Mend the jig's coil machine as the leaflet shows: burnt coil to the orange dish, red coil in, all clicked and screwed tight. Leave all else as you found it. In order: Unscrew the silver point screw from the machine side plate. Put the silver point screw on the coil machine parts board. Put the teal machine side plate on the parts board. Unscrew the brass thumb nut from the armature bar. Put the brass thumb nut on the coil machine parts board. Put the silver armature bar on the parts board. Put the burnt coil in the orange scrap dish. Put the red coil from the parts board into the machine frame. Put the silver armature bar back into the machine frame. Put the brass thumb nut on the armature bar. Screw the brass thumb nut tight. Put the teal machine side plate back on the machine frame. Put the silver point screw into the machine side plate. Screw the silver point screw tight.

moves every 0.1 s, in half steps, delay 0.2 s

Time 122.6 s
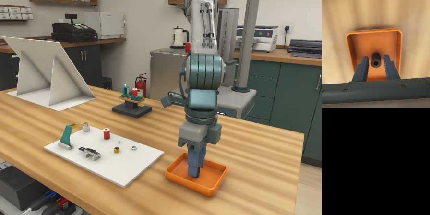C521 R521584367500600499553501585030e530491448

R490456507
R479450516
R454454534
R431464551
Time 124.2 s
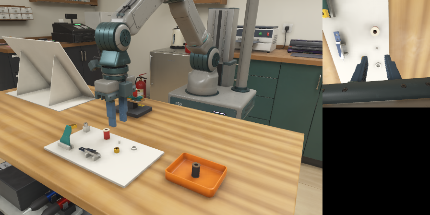C521 R467571404500600499553501585033e507475474

R486512508
R493506503
R498502501
hold
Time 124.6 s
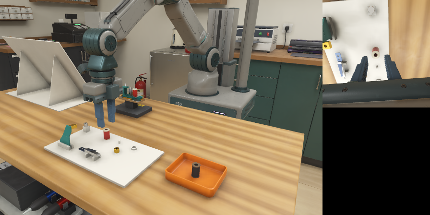C521 R459575409500600499553501585033e503477476

hold
hold
R500510500e505504491
R500522500501502502500e502508486
R501528497
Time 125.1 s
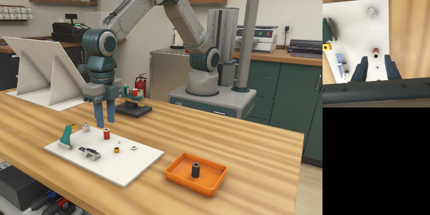C521 R459575410500600499553501585033e503477476

R499526498500500500500
R500524500
R500520500
R500512500
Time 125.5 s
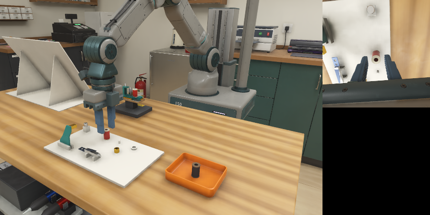C521 R459580409499600500554501584033e503479473

hold
hold
R500500500500500500467
hold
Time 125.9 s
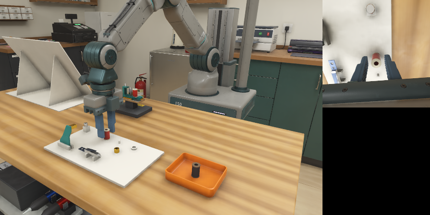C521 R459583409500600500554501584033e502480473

hold
hold
R500498500
R500486500
R501470502
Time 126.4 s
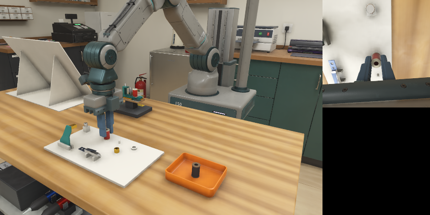C521 R459583409500600500554501584018e502480473

R503450516
R507438534
R513436562
R517442587
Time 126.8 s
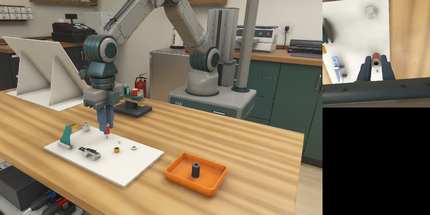C521 R459577410499600500554501584018e504477475

R520448598
R522452604
R522458604
R521464607
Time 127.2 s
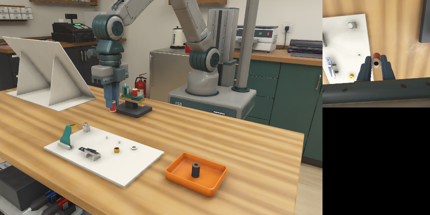C521 R462565427499600499554501584018e511464489

R522470608
R522472608
R521480605
R518490595
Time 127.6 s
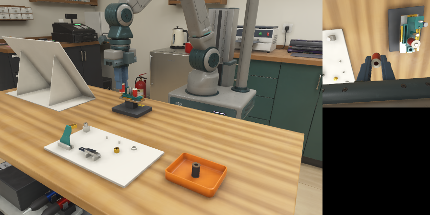C521 R466557450499600499554501584018e522455504

R514500566
R508508538
R503510516
R499504507
